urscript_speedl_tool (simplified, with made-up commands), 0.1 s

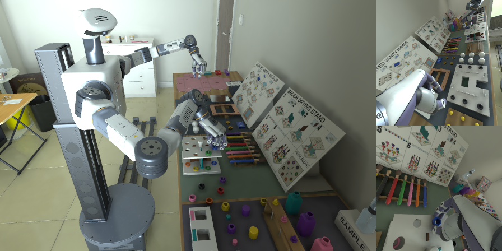R 112 571 807, 0 100 -1, 90 0 -43, 20, tips 15 28 124, 24 61 126, 7 64 125, -10 42 57, -22 41 52. L 53 479 1435, -14 98 -15, -72 0 69, 8, tips 15 -30 125, 16 -63 125, 6 -44 75, -10 -40 66, -22 -39 59. Base. Camera 680, 0 51 86, 100 1 0

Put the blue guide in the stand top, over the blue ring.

right: speedl(in_tool([0.000, 0.000, 0.000, 0.00, 0.00, 0.00]), a=5)
right: rq_move(186)
right: set_thumb([0.002, -0.027, 0.001])
right: set_index([0.003, 0.030, 0.000])
right: set_middle([0.000, 0.029, -0.001])
right: set_ring([0.000, 0.000, 0.000])
right: set_little([0.000, 0.000, 0.000])
left: speedl(in_tool([0.000, 0.000, 0.000, 0.00, 0.00, 0.00]), a=5)
left: rq_move(232)
left: set_thumb([0.000, 0.000, 0.000])
left: set_index([0.000, 0.000, 0.000])
left: set_middle([0.000, 0.000, 0.000])
left: set_ring([0.000, 0.000, 0.000])
left: set_little([0.000, 0.000, 0.000])
set_base([0.000, 0.000, 0.00])
